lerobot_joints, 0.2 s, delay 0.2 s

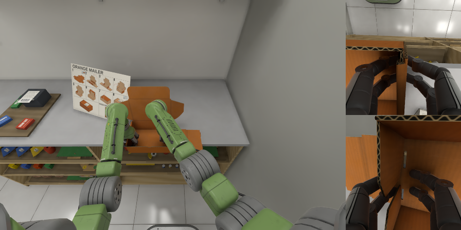R joints -30 24 43 28 29 -123 -25, 564 10 872, 4 -25 -97, -9 96 -25, 21, tips 19 -19 146, 18 18 146, -18 18 146, -18 -19 146. L joints 5 -5 63 45 47 -129 -48, 533 234 871, 0 -1 -100, -1 100 -1, 3, tips 18 7 142, 18 -11 142, -18 -11 142, -18 7 142. Torso joints 731. Base. Head 0 48. Camera 112 1 1576, 67 0 -75, 0 -100 0
{"right_j1.pos": -29.6, "right_j2.pos": 23.6, "right_j3.pos": 42.9, "right_j4.pos": 27.9, "right_j5.pos": 29.0, "right_j6.pos": -123.1, "right_j7.pos": -24.7, "right_grip.pos": 17, "right_thumb_x.pos": 18.7, "right_thumb_y.pos": -18.9, "right_thumb_z.pos": 146.4, "right_index_x.pos": 18.4, "right_index_y.pos": 18.3, "right_index_z.pos": 146.3, "right_middle_x.pos": -18.4, "right_middle_y.pos": 18.4, "right_middle_z.pos": 146.4, "right_ring_x.pos": -18.4, "right_ring_y.pos": -18.6, "right_ring_z.pos": 146.3, "left_j1.pos": 4.8, "left_j2.pos": -5.0, "left_j3.pos": 62.7, "left_j4.pos": 45.2, "left_j5.pos": 46.7, "left_j6.pos": -128.8, "left_j7.pos": -47.9, "left_grip.pos": 2, "left_thumb_x.pos": 18.5, "left_thumb_y.pos": 7.5, "left_thumb_z.pos": 142.0, "left_index_x.pos": 18.4, "left_index_y.pos": -11.1, "left_index_z.pos": 142.0, "left_middle_x.pos": -18.4, "left_middle_y.pos": -11.3, "left_middle_z.pos": 142.1, "left_ring_x.pos": -18.4, "left_ring_y.pos": 7.2, "left_ring_z.pos": 141.9, "t1.pos": 731.1, "forward.pos": 0.0, "left.pos": 0.0, "turn_left.pos": 0.0, "pan.pos": -0.1, "tilt.pos": 48.1}

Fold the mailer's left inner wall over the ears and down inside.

{"right_j1.pos": -23.6, "right_j2.pos": 17.2, "right_j3.pos": 54.8, "right_j4.pos": 30.5, "right_j5.pos": 44.1, "right_j6.pos": -130.8, "right_j7.pos": -20.2, "right_grip.pos": 32, "right_thumb_x.pos": 18.7, "right_thumb_y.pos": -27.1, "right_thumb_z.pos": 146.4, "right_index_x.pos": 18.4, "right_index_y.pos": 28.0, "right_index_z.pos": 146.4, "right_middle_x.pos": -18.4, "right_middle_y.pos": 28.4, "right_middle_z.pos": 146.4, "right_ring_x.pos": -18.4, "right_ring_y.pos": -28.2, "right_ring_z.pos": 146.4, "left_j1.pos": 4.9, "left_j2.pos": -4.8, "left_j3.pos": 61.8, "left_j4.pos": 45.1, "left_j5.pos": 46.3, "left_j6.pos": -128.2, "left_j7.pos": -48.5, "left_grip.pos": 0, "left_thumb_x.pos": 18.5, "left_thumb_y.pos": -13.6, "left_thumb_z.pos": 129.3, "left_index_x.pos": 18.4, "left_index_y.pos": 20.8, "left_index_z.pos": 122.1, "left_middle_x.pos": -18.4, "left_middle_y.pos": 21.1, "left_middle_z.pos": 121.8, "left_ring_x.pos": -18.4, "left_ring_y.pos": -26.6, "left_ring_z.pos": 117.9, "t1.pos": 733.1, "forward.pos": 0.0, "left.pos": 0.0, "turn_left.pos": 0.0, "pan.pos": -0.1, "tilt.pos": 48.1}
